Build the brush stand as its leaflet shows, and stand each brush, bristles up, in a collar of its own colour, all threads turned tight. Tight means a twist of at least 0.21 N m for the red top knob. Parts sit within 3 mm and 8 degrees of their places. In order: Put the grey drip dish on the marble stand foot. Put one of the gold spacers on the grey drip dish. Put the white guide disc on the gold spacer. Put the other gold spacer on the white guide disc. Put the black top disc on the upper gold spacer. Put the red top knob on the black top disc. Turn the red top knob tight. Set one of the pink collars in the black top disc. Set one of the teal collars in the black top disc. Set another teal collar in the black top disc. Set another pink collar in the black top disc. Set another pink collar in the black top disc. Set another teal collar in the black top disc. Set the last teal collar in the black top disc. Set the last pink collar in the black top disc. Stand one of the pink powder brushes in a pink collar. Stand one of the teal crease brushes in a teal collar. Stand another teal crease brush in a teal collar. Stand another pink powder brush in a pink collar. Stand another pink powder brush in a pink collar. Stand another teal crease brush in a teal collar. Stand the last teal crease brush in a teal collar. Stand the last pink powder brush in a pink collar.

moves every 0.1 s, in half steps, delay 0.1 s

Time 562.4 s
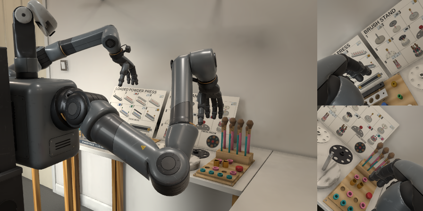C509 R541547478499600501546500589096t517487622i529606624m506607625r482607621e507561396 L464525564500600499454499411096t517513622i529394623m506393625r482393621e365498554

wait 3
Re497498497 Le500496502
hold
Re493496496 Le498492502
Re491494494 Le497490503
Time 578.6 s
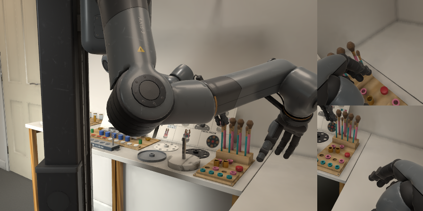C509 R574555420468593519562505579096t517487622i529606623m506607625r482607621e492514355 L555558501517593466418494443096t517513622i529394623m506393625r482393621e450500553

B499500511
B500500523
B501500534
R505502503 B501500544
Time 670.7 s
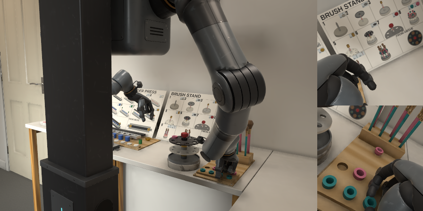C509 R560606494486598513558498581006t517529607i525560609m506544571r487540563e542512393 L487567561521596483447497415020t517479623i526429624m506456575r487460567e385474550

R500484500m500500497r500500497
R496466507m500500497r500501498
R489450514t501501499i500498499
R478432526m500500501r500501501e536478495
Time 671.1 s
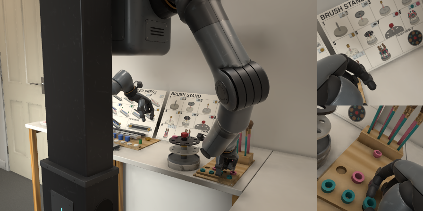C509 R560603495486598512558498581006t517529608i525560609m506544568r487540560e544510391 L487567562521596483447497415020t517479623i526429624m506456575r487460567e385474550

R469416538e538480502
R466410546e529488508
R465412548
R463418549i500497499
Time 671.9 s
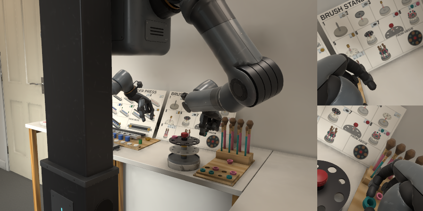C509 R545569514486598512558498581006t518529607i525560609m506544568r487541560e552509398 L487567562521596483447497415020t517479623i526429624m506456575r487460567e385474550

R442486580e483536586
R442502578e475534587
R445514574
R457532556
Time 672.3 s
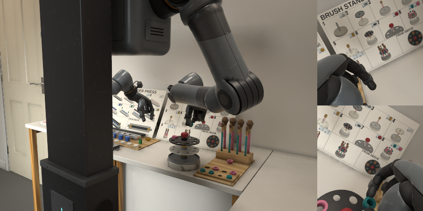C509 R533565531486598512558498581007t517529608i525560609m506544569r487541561e549517416 L487567562521596483447497415020t517479623i526429624m506456575r487460567e385474550

R474546537500500500500
R486550517t500502499
R495542505m500500499r500500499
R500524500t500503499i500496499
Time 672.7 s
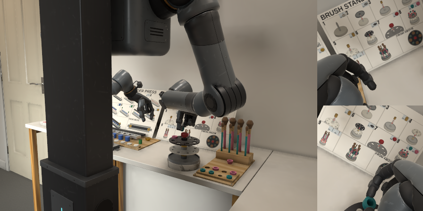C509 R526572540486598511558499582007t517529608i525560609m506544569r487541561e543521426 L487567562521596483447497415020t517479623i526429624m506456575r487460567e385474550

Ri500497499
hold
Rr500500501
Rm500500501
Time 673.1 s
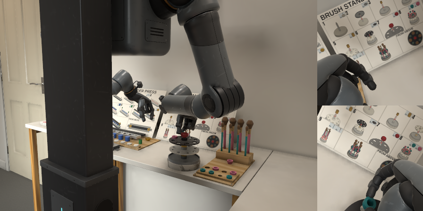C509 R526576540486598512558498582006t517529608i525560610m506544568r487541560e542521426 L487567562521596483447497415020t517479623i526429624m506456575r487460567e385474550

R500508498
R500518498500500502500
R498518498
R500516500
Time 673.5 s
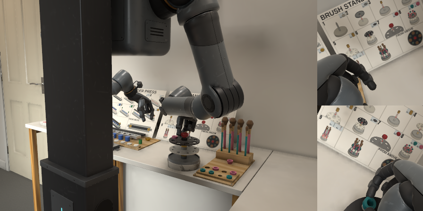C509 R526579540485598512558499582006t517529608i525560610m506544569r487541561e542521426 L487567562521596483447497415020t517479623i526429624m506456575r487460567e385474550

R500510500
hold
hold
Rt500502499
R500502500t500501500i500499500
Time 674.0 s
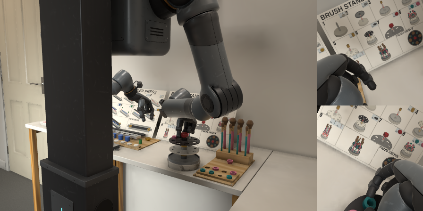C509 R526580540485598512558499582006t517529608i525560610m506544569r487541561e541522426 L487567562521596483447497415020t517479623i526429624m506456575r487460567e385474550

Rt500499500i500501500
Rt500498500i500502500
Rt500497500i500502500
R500498500t500497500i500503500
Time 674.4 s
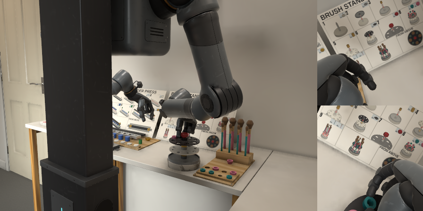C509 R526580540485598512558499582008t517528608i525561610m506544569r487541561e541522426 L487567562521596483447497415020t517479623i526429624m506456575r487460567e385474550

R500486500t501495500i501507500m500500501r500500501
R502472500t501498500i501505499m500500503r500499503e513494499
R513454505i500504499m500500504r500499504
R525444509498502498500t500501500m500500504r500499504
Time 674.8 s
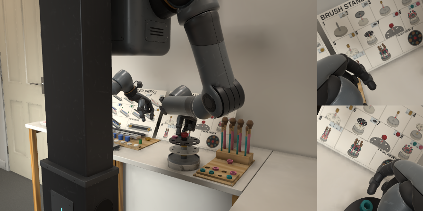C509 R526577540485598512558499582015t517523607i526567610m506544570r487541562e542521426 L487567562521596483447497415020t517479623i526429624m506456575r487460567e385474550

R537450498497506495500m500500503
R548464478497506493500
R548480449497506493500m500500501r500500501
R545496424495508493500e519484432
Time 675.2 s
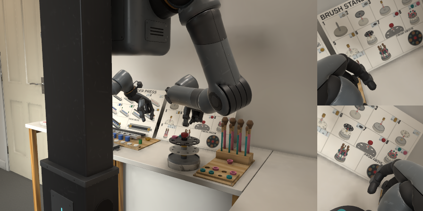C509 R533567539489599511560498580015t517524607i526568609m506544574r487540566e546519425 L487567562521596483447497415020t517479623i526429624m506456575r487460567e385474550

R538512418495508493500e515482430
R529526424497506493500
R521542433497506493500
R515558440495508493500
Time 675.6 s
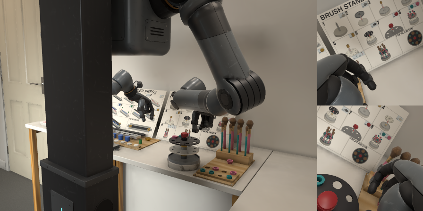C509 R543570520495599509565497576015t517524607i526568609m506544575r487540567e549516410 L487567561521596483447497415020t517479623i526429624m506456575r487460567e385474550

R507572446495508493500
R503580449497506495500
R502580451497506495500e481500482
R501570457497506493500e486502489
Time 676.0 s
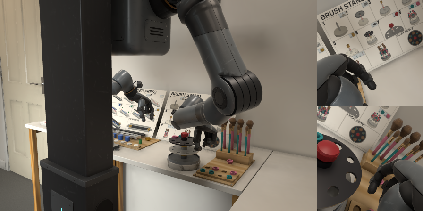C509 R544587509499600506569496572015t517524607i526568609m506544575r487540567e544515401 L487567562521596483447497415020t517479623i526429624m506456575r487460567e385474550

R501552467
R501538478498502498500
R502518490
hold
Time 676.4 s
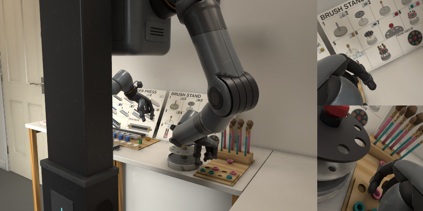C509 R545597503503600505571495571015t517524607i526568609m506544575r487540567e541516400 L487567562521596483447497415020t517479623i526429624m506456575r487460567e385474550

hold
R502512502
R503524505
R503528507
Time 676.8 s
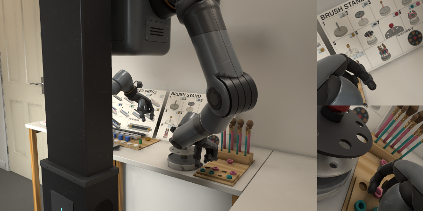C509 R545599503503600505571495571015t517524607i526568609m506544575r487540567e541516400 L487567562521596483447497415020t517479623i526429624m506456575r487460567e385474550

R501528504t500503500i500497500
R500526502t500505500i499495500
R500520500
R500512500i499495500
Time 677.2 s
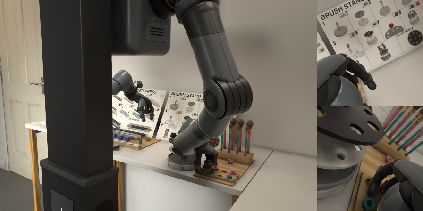C509 R545605504503600505571495571010t517527607i526565609m506544575r487540567e539518403 L487567562521596483447497415020t517479623i526429624m506456575r487460567e385474550

Rt500497500i499495500
R502504500500502500500i500498500
Rt501499500i500499499r500500499
R500504498t501503500i500499499m500500497r500500497
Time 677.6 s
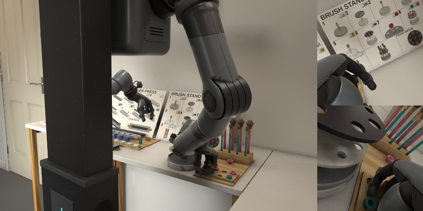C509 R545605504503600505571495570009t517527606i525561609m506544575r487540567e539518404 L487567561521596484447497415020t517479623i526429624m506456575r487460567e385474550

Rt501503500
Rt501503500i500498499m500500497r500500497
Ri500497499m500500497r500500497
R502502500i500496499m500500497r500500497
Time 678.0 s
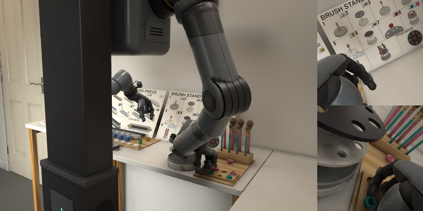C509 R545605504502600505571495570007t517529606i525561609m506544571r487540563e539518404 L487567561521596483447497415020t517479623i526429624m506456575r487460567e385474550

R502494500t500502500m500500497r500500497
R500484500500498500500m500500497r500500497
R498468498500492500500m500500497r500501498
R497454493500484500500t500501500i500498499e532478476
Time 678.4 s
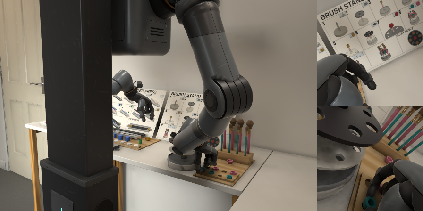C509 R545603504502600505570495571006t517529607i525561609m506544567r487540559e539518403 L487567562521596483447497415020t517479623i526429624m506456575r487460567e385474550

R492436488500468500500m500500501r500501501e552462466
R487418485500452500500e572444460
R483412484500444500500r500500502e583432465
R480414488500440500500e586424480
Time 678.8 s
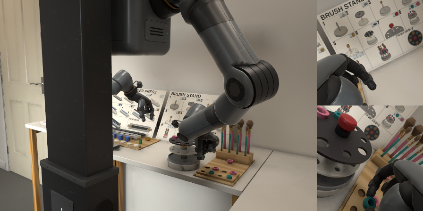C509 R543590501502600505553495585007t517529607i525561609m506544567r487541560e550510396 L487567562521596483447497415020t517479623i526429624m506456575r487460567e385474550

R469430500500440502500
R457448517500440502500t501503499i500496499
R445468537498440500500i500495498m500500499r500500499
R438486552498440500500t501504499r500501498
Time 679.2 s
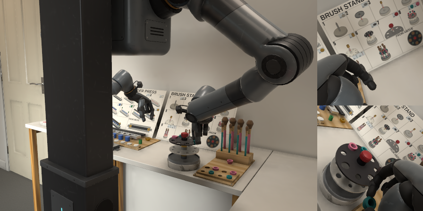C509 R535574501500600505504495600007t517529607i525561609m506544568r487541561e566496395 L487567562521596484447497415020t517479623i526429624m506456575r487460567e385474550

R435500566500438502500m500500498
R440508571500440502500r500501498
R447512577500442502500
R457514575500446502500
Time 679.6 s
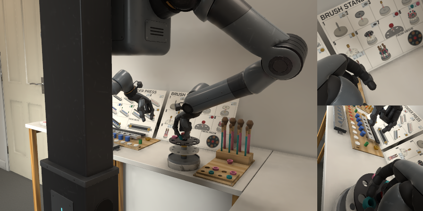C509 R522575515498600504459496591007t517529608i525560609m506544566r487542559e577494417 L487567562521596484447497415020t517479623i526429624m506456575r487460567e385474550

R471512559500458500500
R483508541500472500500
R491504521
hold
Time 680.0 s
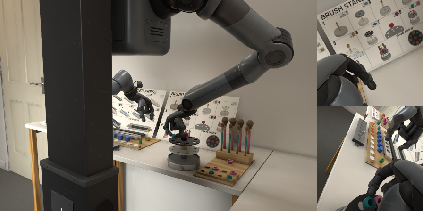C509 R516577525498600503436497577007t517529608i525560609m506544566r487542558e581488442 L487567562521596483447497415020t517479623i526429624m506456575r487460567e385474550

R498500498500500500500t500503499i500497499r500499501
Rm500500501r500499502
Rm500500502
R498508500499500496500r500500502
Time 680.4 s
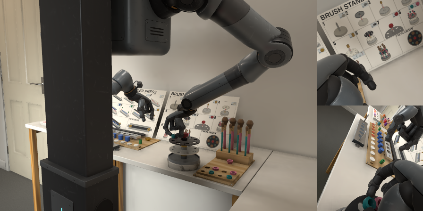C509 R516577526498600503436497576007t516529608i525561610m506544566r487541559e581488444 L487567561521596483447497415020t517479623i526429624m506456575r487460567e385474550

R497514497500500492500e495508505
R497516495e493510505
R500514498e494508501
R500510500e496506501
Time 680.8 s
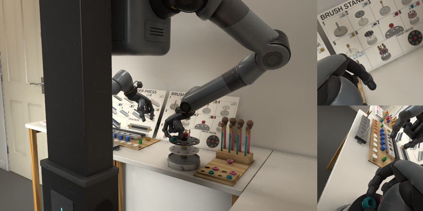C509 R516580526502600502435499576007t516529607i525561610m506544568r487542561e580489444 L487567562521596483447497415020t517479623i526429624m506456575r487460567e385474550

Re498502502
R500500500498500500500
hold
hold
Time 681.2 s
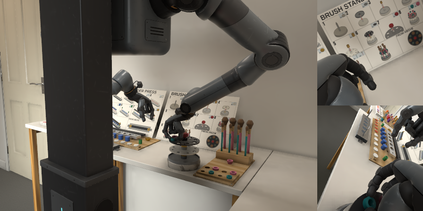C509 R516581526502600502435500576007t516529607i525561610m506544568r487542561e579490445 L487567562521596483447497415020t517479623i526429624m506456575r487460567e385474550

R500502500t501502499i500498499m500500501
Rt500501500i500499500m500500501
Rt500499500i500501500m500500499
Rt500498500i500501500m500500499
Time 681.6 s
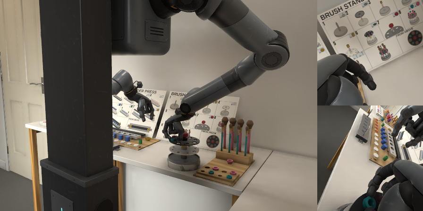C509 R516581526502600502435500576007t516529608i525561610m506544569r487542561e579490445 L487567562521596483447497415020t517479623i526429624m506456575r487460567e385474550

Rt500498500i500502500
R500498500t500497500i500503500
R500484500t500496500i501505500
R503470497t500498500m500500502r500500501
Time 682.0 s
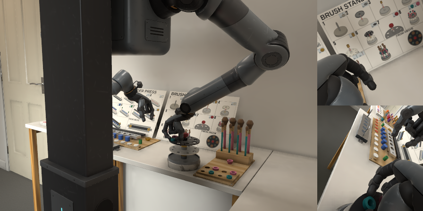C509 R516581526502600502435500576011t516526608i525564610m506544568r487542561e579490445 L487567562521596483447497415020t517479623i526429624m506456575r487460567e385474550

R517468479t501496500i501506499m500500504r500499503
R535474459t501498500m500500505r500499504
R554484438502502502500m500500505r500499504
R565494424
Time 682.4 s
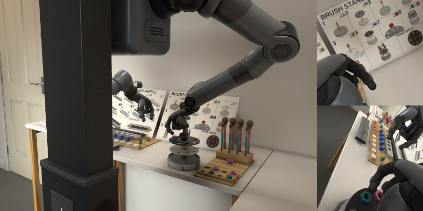C509 R521574520502600502436499577018t517522608i526570609m506544572r487541564e583484440 L487567562521596483447497415020t517479623i526429624m506456575r487460567e385474550

R570502423500502502500m500500502r500500502
R572508432
R573518444500504502500
R577526457
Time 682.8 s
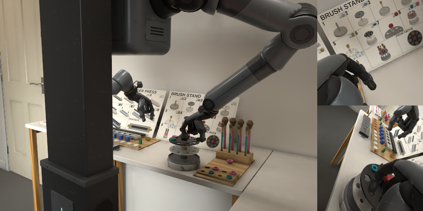C509 R536575504500600503437498578018t517522608i526570609m506544574r487540567e588475424 L487567561521596483447497415020t517479623i526429624m506456575r487460567e385474550

R580536470
R586544482500502500500
R586552492500504502500
R586556498
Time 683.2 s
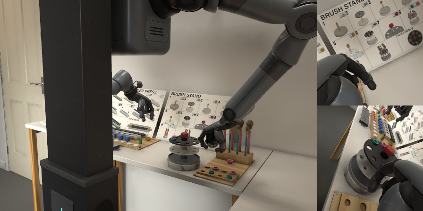C509 R554584498499600503439497579018t517522608i526570609m506544574r487540567e589470422 L487567562521596483447497415020t517479623i526429624m506456575r487460567e385474550

R584556500500502500500
R578552500500502500500
R557538500500502500500
R537524500
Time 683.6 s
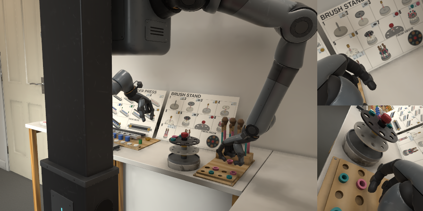C509 R572596498498600503440497580018t517522608i526570609m506544574r487540567e589472433 L487567562521596483447497415020t517479623i526429624m506456575r487460567e385474550

R521512498
hold
hold
hold
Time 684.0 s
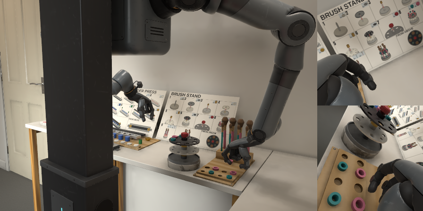C509 R576598497498600503441497580018t517522608i526570609m506544574r487540567e588474436 L487567562521596483447497415020t517479623i526429624m506456575r487460567e385474550

R494512501
R491524502
R491530502
R493530503t500503500i500497500
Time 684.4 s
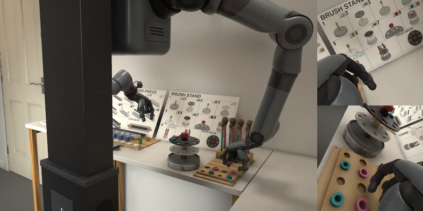C509 R575601498498600502440497580018t517522608i526570609m506544574r487540567e587476436 L487567562521596483447497415020t517479623i526429624m506456575r487460567e385474550

R496526501500502500500t500505500i499495500
R498522502
R500512500500500500500t500503500i499495500
Ri500495500
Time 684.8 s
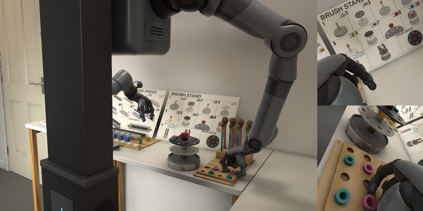C509 R574606498498600502441497581012t517526607i526566609m506544574r487540567e585481438 L487567562521596483447497415020t517479623i526429624m506456575r487460567e385474550

Ri500495500
Rt500498500i500500499
Rt501501500i500498499m500500498r500500498
Rm500500497r500500497
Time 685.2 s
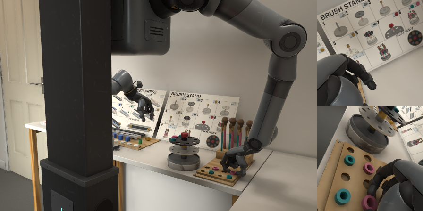C509 R574606498498600502441497581011t517526606i525563609m506544574r487540567e585481438 L487567562521596483447497415020t517479623i526429624m506456575r487460567e385474550

Rt500503500i500497499
Ri500497499m500500497r500500497
Rt500503500i500496499m500500497r500500497
R498496502m500500497
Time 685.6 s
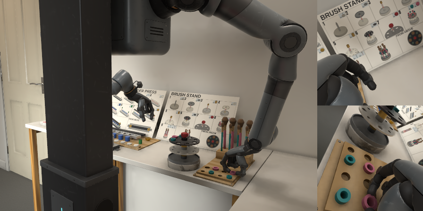C509 R574606498498600502441497581009t517528606i525563609m506544571r487541564e585481438 L487567561521596483447497415020t517479623i526429624m506456575r487460567e385474550

R498486502m500500497r500500497
R497472505
R489458512m500500497r500501498
R474444525
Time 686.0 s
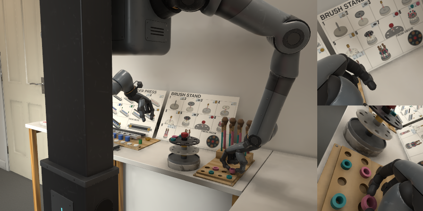C509 R573602499498600502441497581009t517528607i525563609m506544567r487541560e586479437 L487567562521596483447497415020t517479623i526429624m506456575r487460567e385474550

R461432537
R458428544m500501499r500501499
R455426548
R453432549
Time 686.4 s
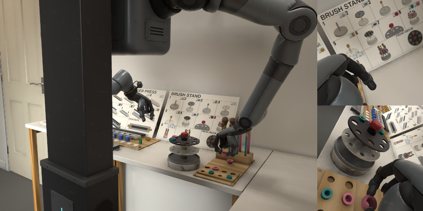C509 R566589506498600502441497581009t517528608i525563609m506544565r487542559e589470436 L487567562521596483447497415020t517479623i526429624m506456575r487460567e385474550

R450444551
R447454554
R445468556
R440482561
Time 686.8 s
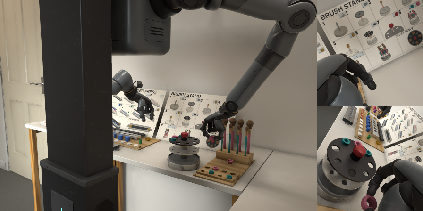C509 R554576518499600502441497581009t517528608i525563609m506545565r487542558e590464440 L487567562521596483447497415020t517479623i526429624m506456575r487460567e385474550

R439494563
R441506563
R445514558
R455514546
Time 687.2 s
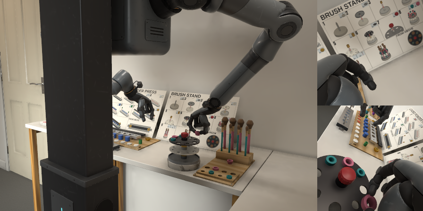C509 R541575532498600502441497581009t517528608i525563609m506545565r487542558e587469450 L487567562521596483447497415020t517479623i526429624m506456575r487460567e385474550

R469510530
R486504516
hold
hold
